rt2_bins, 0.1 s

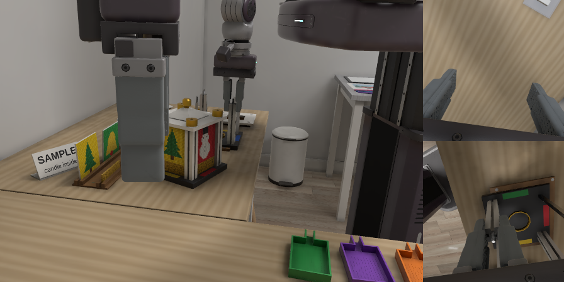R 246 -87 108, 0 -1 -100, 97 -26 1, 17. L 398 504 216, 0 0 -100, 0 100 0, 94. Base. Camera 372 800 314, -8 -94 -32, -100 8 3

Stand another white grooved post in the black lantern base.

0 128 128 127 128 128 128 167 128 128 128 128 128 128 0 128 128 128
